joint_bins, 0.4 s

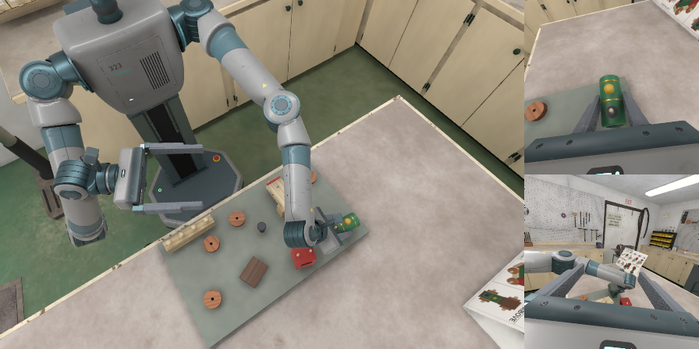R joints 47 19 -13 130 -114 74 7, 591 -28 417, 48 87 -11, 87 -49 -5, 128. L joints 84 8 -103 41 59 -96 -61, 814 296 69, 8 67 -73, 99 -11 0, 49. Torso joints 802. Base. Camera 937 -65 1008, -40 24 -88, 55 83 -3

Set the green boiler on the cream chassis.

128 128 128 128 128 128 128 255 145 140 124 163 124 148 97 78 128 128 128 128
